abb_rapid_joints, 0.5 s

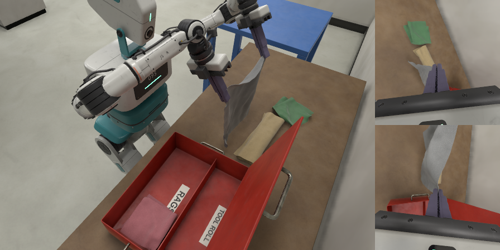R joints 135 18 -92 88 112 -84 -14, 462 13 309, 41 20 -89, 91 -8 41, 2. L joints 118 54 -65 101 92 -106 -61, 484 273 342, 58 -7 -81, 76 -30 57, 2. Torso joints 285. Base. Camera 715 -578 904, -37 53 -76, 82 57 1
T_ROB_R: MoveAbsJ [134.8,17.6,-91.7,88.2,112.5,-83.7,-14.4], vmax, fine, tool0;
T_ROB_R: g_MoveTo 2.1;
T_ROB_L: MoveAbsJ [118.0,54.0,-65.2,101.0,92.2,-106.2,-60.7], vmax, fine, tool0;
T_ROB_L: g_MoveTo 1.9;
Set_torso [284.9];
Set_base [0.0,0.0,0.0];

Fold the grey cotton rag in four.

T_ROB_R: MoveAbsJ [137.3,10.9,-94.8,85.0,109.8,-88.6,-14.8], vmax, fine, tool0;
T_ROB_R: g_MoveTo 5.0;
T_ROB_L: MoveAbsJ [118.9,53.0,-72.3,100.5,93.6,-106.1,-47.5], vmax, fine, tool0;
T_ROB_L: g_MoveTo 0.0;
Set_torso [286.3];
